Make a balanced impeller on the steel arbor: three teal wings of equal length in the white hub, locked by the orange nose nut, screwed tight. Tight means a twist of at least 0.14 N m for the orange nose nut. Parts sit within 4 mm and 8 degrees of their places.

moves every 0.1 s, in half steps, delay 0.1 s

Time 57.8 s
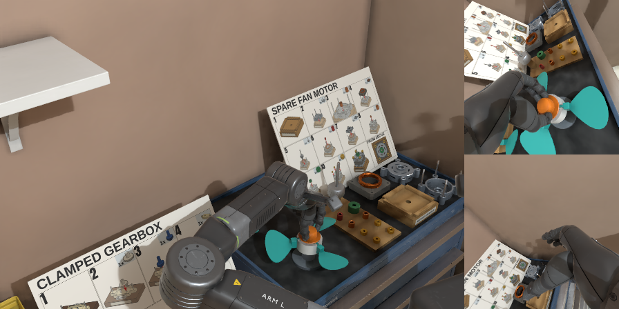C531 R651627495439543566574501568096t515488623i521606624m504606625r487607622l472604602e730643436 L540698484500600500441500419026t515474624i524433625m506433625r490459557l479459552e479650403

L500498500500532500500m500506498r500498499e496532516
L500498500500532500500t500486497i499507498m500507498e498538520
L497500500500532500500t500489498i499506499m500505499
L497498500499532499500i499505499m500505498
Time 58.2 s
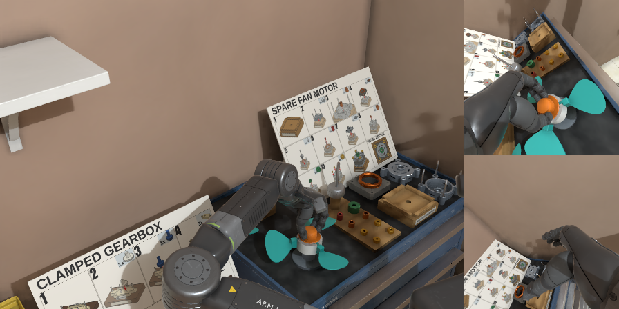C531 R651627495439543566574501568096t515488623i521606624m504606625r487607622l472604602e730643436 L540698484500600501424501435026t516475624i524433625m506433625r490457556l478458551e477658406

L500500500500534500500m500506498
L500500500500536500500t499490498
L500500500500536500500
L500500500500536500500
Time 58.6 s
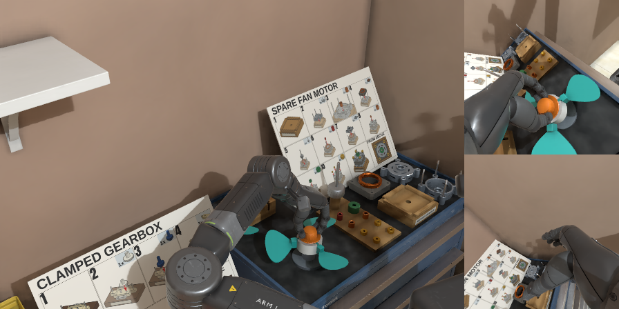C531 R651626495439543566574501568096t515488623i521606624m504606625r487607622l472604602e730643436 L540698484500600501410501456027t516475625i524433626m507433625r490457556l478459551e478661410

L499500499499536501500m500505498
L499500499499538501500
L499500499500562500500
L499500499500590500500
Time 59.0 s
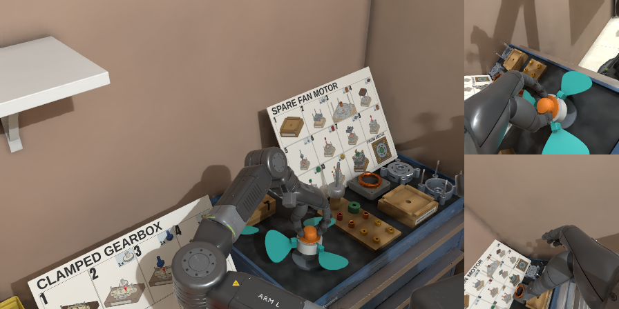C531 R651627495439543566574501568096t515488623i521606624m504606625r487607622l472604602e730643436 L540698484500600500401500483027t515475625i524433626m506433625r490457556l478458551e480663415

L499500499500606500500e553500579
L500500500499612501500e565484582
L499500499499612501500t500488497i500506498m500507498
L499500499499612501500t500487497i499507498e569478564
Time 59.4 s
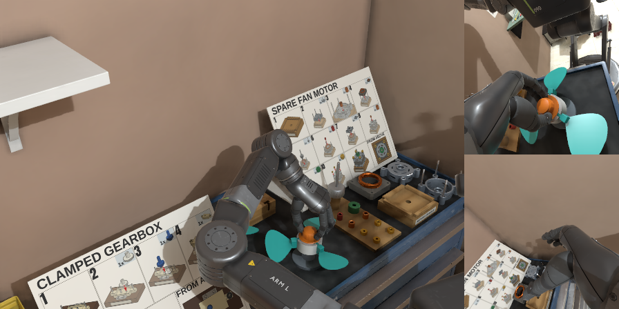C531 R651627495439543566574501567096t515488623i521606624m504606625r487607622l472604602e730643436 L540698484500600500416500554027t515475625i524433625m506433625r490457556l478459551e490664430

Re499500501 L499500499500604500500t500485496i499507498m500508497e567436546
L499500499501594501500e569398526
L497498497501576501500e561406513
L497498497500542503500
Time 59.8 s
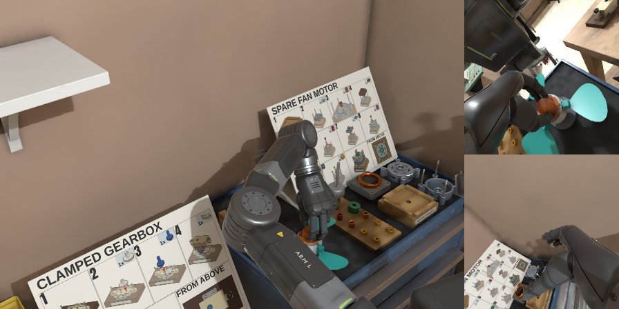C531 R651627495439543566574501568096t515488623i521606624m504606625r487607622l472604602e730643437 L540698484501600500472500596026t515475625i524434625m507433625r490457556l478458551e504653440

L497498497499514501500
L496498499500502500500
L497498497t500487497m499506498
Lt500491498i499504499m500504499
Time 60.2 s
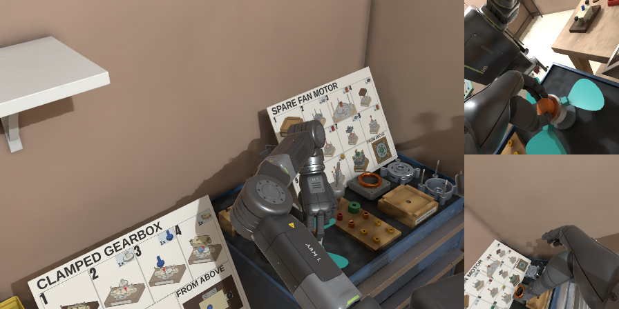C531 R651627495439543566574501568096t515488623i521606624m504606625r487607622l472604602e730643436 L540698484500600500484500599026t514475624i524434625m507433625r490457556l478459551e509647441

Lt500496500i500502500m500502500e503494500
L499498499500498500500t501500500i500499500m501500500
L499498499500496500500t500501500i500499500m500499500
L499500499500496500500t500501500i500498500m500498500
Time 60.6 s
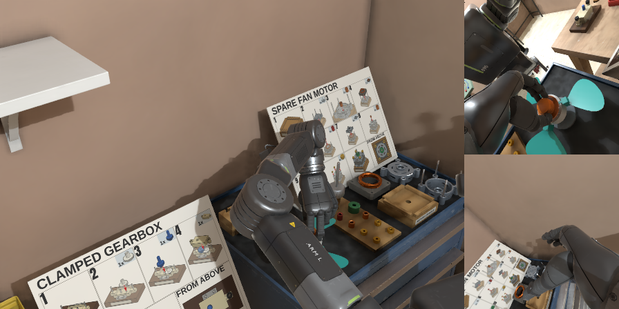C531 R651627495439543566574501568096t515488623i521606624m504606625r487607622l472604602e730643437 L540698484500600500483500599029t515476625i524433625m507432625r490457556l478458551e509646441

L499500499500496500500t500502500i500498500m500498500
L499500499500494500500t500504500i500495500m500495500
L499498499500462500500t500508500i500491500m500492500r500502503l501502503
L499498499501422499500t500506500r500502506l500502505e464496472
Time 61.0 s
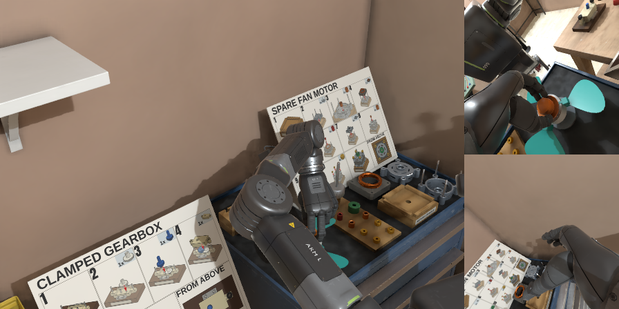C531 R651627495439543566574501568096t515488623i521606624m504606625r487607622l472604602e730643437 L540698484500600500478500597035t514479625i524429625m507428625r490457556l478459551e508646441

L497498497501396499500r500501504l500501504
L497498497500390500500m500498500r500501503l500501506
L499500499500390500500r500500502e422530434
L500498500501390499500e419540425
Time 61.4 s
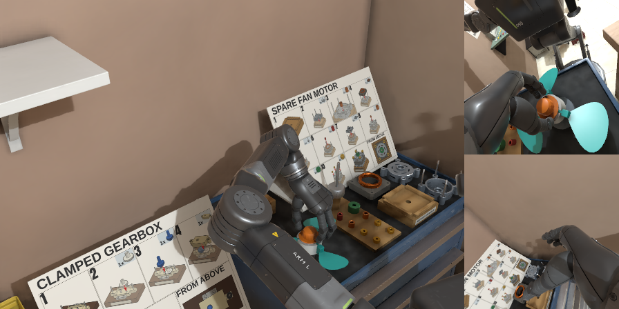C531 R651627495439543566574501568096t515488623i521606624m504606625r487607622l472604602e730643437 L540698484499600500419500559046t514484625i524422625m506423626r490459561l478461557e499646433

L499498499501388499500r500500502
L499496499501388499500r500500502e447488410
L499498499501390499500
L500498500503390500500r500500502e477458416
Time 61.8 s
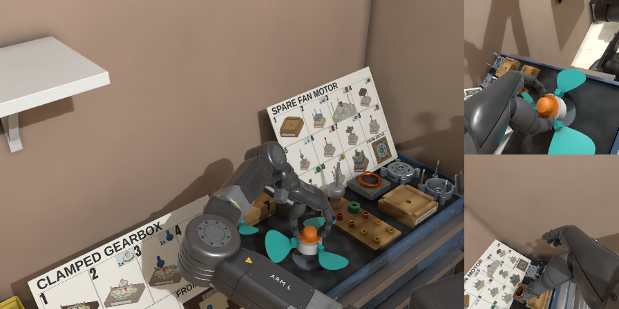C531 R651626495439543566574501568096t515488623i521606624m504606625r487607622l472604602e730643437 L540698484499600499401499484047t514484625i524422625m506422626r490459564l479461559e485650417

L500498500503398500500
L500496500501404499500r500500502e512430443
L500498500501412499500
L500498500503418500500e553404472
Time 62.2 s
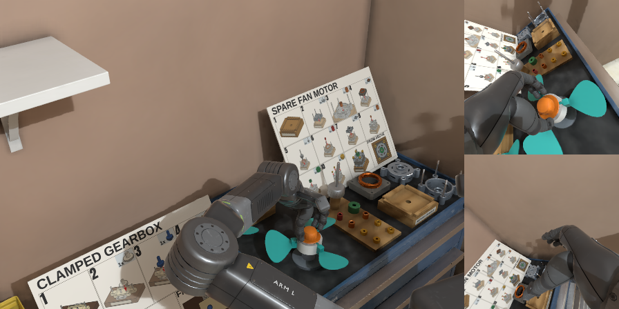C531 R651626494439543566574501568096t515488623i521606624m504606625r487607622l472604602e730643437 L540698485500600499436499423047t514484625i524422625m506422626r490459566l479461559e483639403

L500498500503422500500
L499498499500424500500
L499498499500426500500e567434507
L499500501500428500500e539470520
